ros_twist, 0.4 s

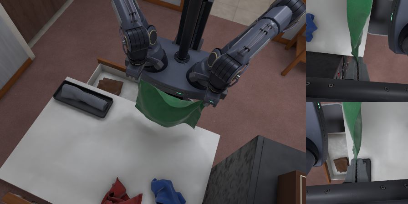R 333 -114 1186, 0 -1 -100, 100 0 0, 2. L 331 183 1185, 0 0 -100, -100 -2 0, 2. Base. Camera 800 98 1940, -45 -13 -88, -36 93 5

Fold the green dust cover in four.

right_twist: {linear: {x: -0.034, y: -0.010, z: -0.042}, angular: {x: 0.02, y: 0.00, z: 0.00}}
right_gripper: {position: 0.000}
left_twist: {linear: {x: -0.029, y: 0.004, z: -0.042}, angular: {x: 0.45, y: 0.00, z: -0.03}}
left_gripper: {position: 0.000}
cmd_vel: {linear: {x: 0.000, y: 0.000}, angular: {z: 0.000}}
